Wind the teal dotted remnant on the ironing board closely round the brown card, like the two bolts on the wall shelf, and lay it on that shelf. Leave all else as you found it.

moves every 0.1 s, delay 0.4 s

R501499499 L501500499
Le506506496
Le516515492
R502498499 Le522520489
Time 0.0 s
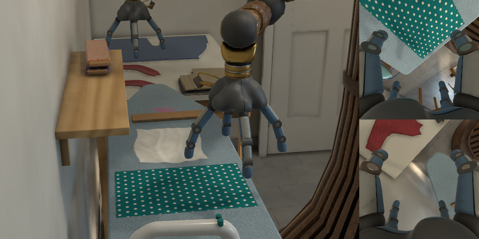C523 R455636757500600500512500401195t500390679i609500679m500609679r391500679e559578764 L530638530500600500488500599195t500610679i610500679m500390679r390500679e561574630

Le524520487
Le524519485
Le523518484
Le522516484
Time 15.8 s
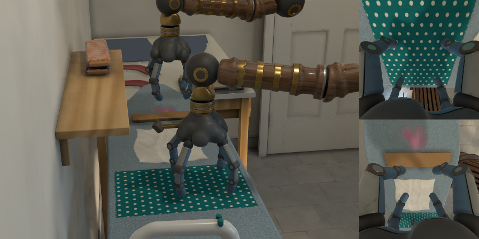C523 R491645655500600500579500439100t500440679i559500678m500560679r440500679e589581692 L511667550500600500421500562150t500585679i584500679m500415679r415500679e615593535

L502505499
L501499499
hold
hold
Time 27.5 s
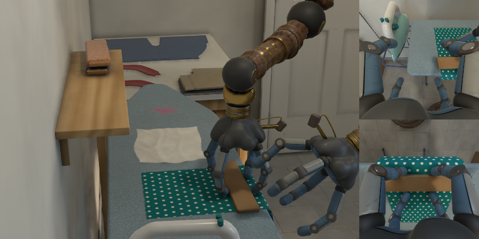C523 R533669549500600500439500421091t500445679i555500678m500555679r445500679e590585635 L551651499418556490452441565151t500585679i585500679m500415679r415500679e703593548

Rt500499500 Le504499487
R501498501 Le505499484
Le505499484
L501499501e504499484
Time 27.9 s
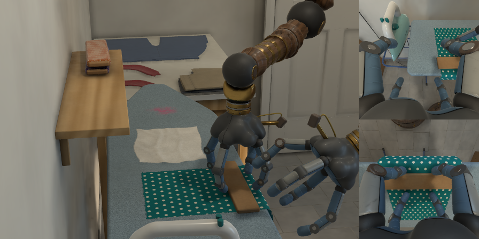C523 R533665549500600500439500421099t500441679i559500678m500559679r441500679e590586635 L551651499418556490452441565151t500585679i585500679m500415679r415500679e704593547

Le504499484
Le503498484
Le503498484
Le503498484
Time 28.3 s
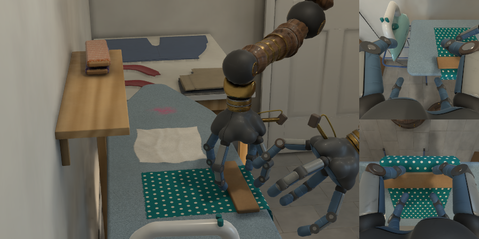C523 R533665548500600500439500421100t500440679i560500678m500560679r440500679e590586635 L551651499418556490452441565151t500585679i585500679m500415679r415500679e706593540

Le503498484
Le502498484
Le502498484
Le501498484
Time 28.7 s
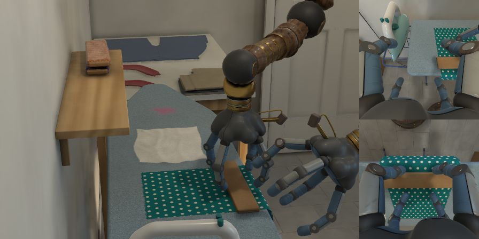C523 R533665549500600500439500421100t500440679i560500678m500560679r440500679e590586635 L551651499418556490452441565151t500585679i585500679m500415679r415500679e708592535

Le501497484
Le501497484
Le501497484
Le500497484
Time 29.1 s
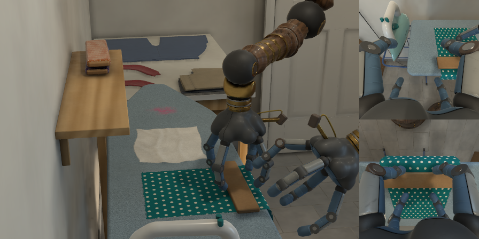C523 R533665549500600500439500421100t500440679i560500678m500560679r440500679e590586635 L551651499418556490452441565151t500585679i585500679m500415679r415500679e710590526

Le500497485
Le499497485
R500494505499499502500 L501500506
R498483511498498504500 L501502515e499501504
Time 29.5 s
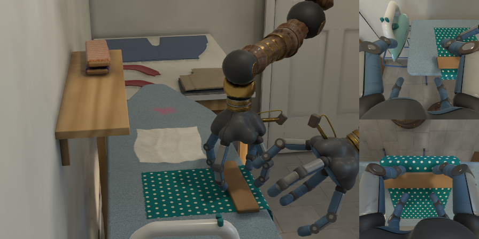C523 R533665549500600500439500421100t500440679i560500678m500560679r440500679e590586635 L551651499418556490452441565151t500585679i585500679m500415679r415500679e710589519

R495480521496496507500 L502505527e499504515
R493484529493494511500 L503508539e500505526
R492489534492493513500 L503509548e499506533
R491489535492493514500 L502510551e498505535
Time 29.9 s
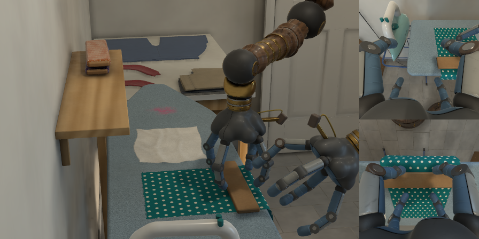C523 R532663550498600499440498420100t500440679i560500678m500560679r440500679e592587638 L551651500418556490452441565151t500585679i585500679m500415679r415500679e711588517

R491490534493492514500 L502512551e497504535
R491490533493492514500 L501514551501500500500e496503535
R491490533493493514500 L501518547e494503533
R490490534493493514500 L500521541e492503530
